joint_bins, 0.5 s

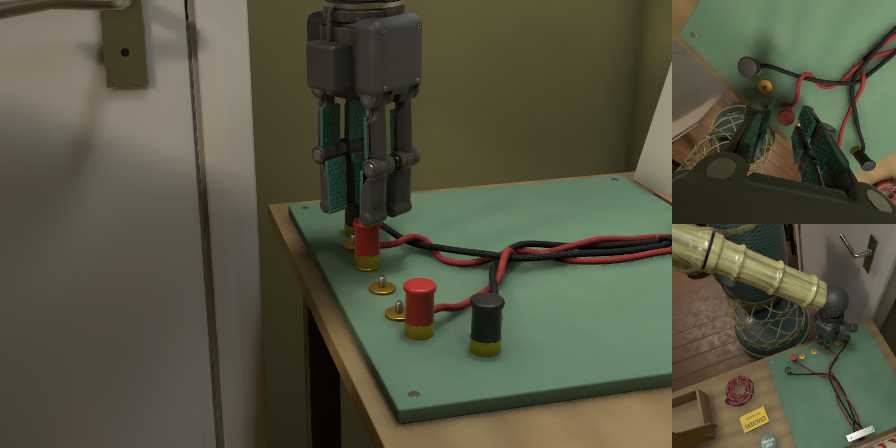R joints 145 8 46 109 -36 -56 35, 607 84 67, 0 0 -100, 44 -90 1, 33. Torso joints 396. Camera 354 -621 323, 29 89 -36, 95 -31 -2

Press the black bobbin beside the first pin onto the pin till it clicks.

131 103 126 106 152 127 178 76 127
